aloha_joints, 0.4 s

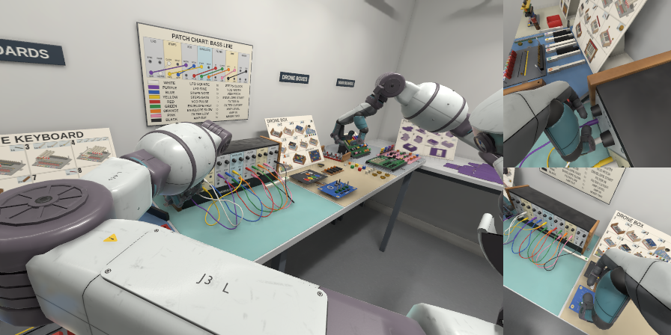R joints 146 79 -83 112 98 -87 35, 626 -403 234, -21 17 -96, 98 7 -21, 8, tips 24 38 133, 26 78 135, 9 54 93. L joints 130 36 -90 94 70 -98 156, 866 152 57, 34 -32 -88, 0 -94 35, 7, tips 24 -38 133, 26 -78 135, 9 -54 91. Torso joints 284. Base. Camera 226 441 450, 70 -62 -36, -64 -76 7
[2.273, 0.634, -1.579, 1.639, 1.224, -1.713, 2.714, 0.06, 0.024, -0.038, 0.133, 0.026, -0.078, 0.135, 0.009, -0.054, 0.091, 2.556, 1.382, -1.457, 1.949, 1.717, -1.516, 0.612, 0.07, 0.024, 0.038, 0.133, 0.026, 0.078, 0.135, 0.009, 0.054, 0.093, 0.284, 0.000, 0.000, 0.000]

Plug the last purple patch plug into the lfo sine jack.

[2.274, 0.631, -1.577, 1.641, 1.227, -1.717, 2.717, 0.01, 0.024, -0.042, 0.133, 0.027, -0.073, 0.135, 0.009, -0.055, 0.093, 2.556, 1.382, -1.457, 1.949, 1.717, -1.516, 0.612, 0.07, 0.024, 0.038, 0.133, 0.026, 0.079, 0.135, 0.008, 0.054, 0.093, 0.284, 0.000, 0.000, 0.000]
